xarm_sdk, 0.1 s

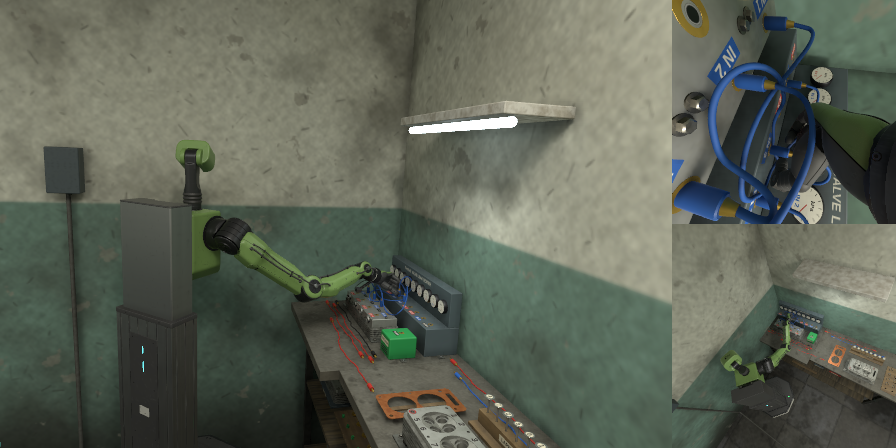R 674 -589 925, 22 -83 -51, 97 23 4, 14, tips 17 26 107, 17 68 108, 7 43 74, -10 40 66. Base. Camera -1083 -1156 1513, 88 45 -16, 46 -89 5
arm.set_servo_cartesian([674.3, -588.9, 924.9, 175.3, 59.0, 99.2])
arm.set_gripper_position(128)
arm.move_thumb(17.5, 26.0, 106.6)
arm.move_index(17.4, 67.6, 107.5)
arm.move_middle(6.5, 43.3, 74.3)
arm.move_ring(-9.8, 40.0, 66.1)
base.move(0.0, 0.0, 0.0)

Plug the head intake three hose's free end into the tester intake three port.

arm.set_servo_cartesian([672.7, -582.3, 929.6, 175.4, 59.0, 99.3])
arm.set_gripper_position(126)
arm.move_thumb(17.6, 26.2, 106.4)
arm.move_index(17.4, 67.5, 107.6)
arm.move_middle(6.5, 43.3, 73.7)
arm.move_ring(-9.9, 40.1, 65.9)
